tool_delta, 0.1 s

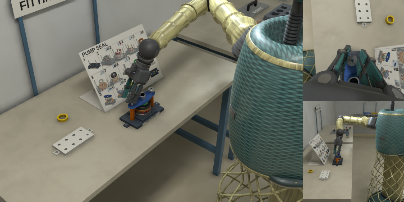R -94 971 1382, -36 91 -19, -48 0 88, 29. Base. Camera 1112, 0 58 81, 100 0 0

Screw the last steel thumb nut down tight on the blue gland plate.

R499500504500500500490 B500500500
